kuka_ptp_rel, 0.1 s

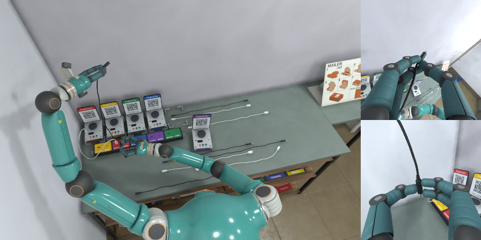R joints 76 -2 -42 76 -137 20 -90, 507 347 269, 34 94 4, 94 -33 -4, 6, tips 0 -14 129, 12 8 131, -12 10 130. L joints 151 81 -73 51 -51 76 -83, 534 316 751, 72 -66 -21, -52 -73 45, 0, tips 0 4 145, 12 -8 147, -12 -1 146. Torso joints 438. Base. Camera -214 174 1388, 58 -12 -80, -21 -98 -1

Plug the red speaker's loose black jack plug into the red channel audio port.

R: PTP_REL {A1 -0.20, A2 0.04, A3 0.11, A4 0.39, A5 -0.23, A6 0.21, A7 0.07}
R: GRIP(0.0)
L: PTP_REL {A1 0.14, A2 0.06, A3 -0.01, A4 0.33, A5 -0.11, A6 -0.08, A7 0.26}
SET_base({forward 0.1, left 9.3, turn_left -1.11})
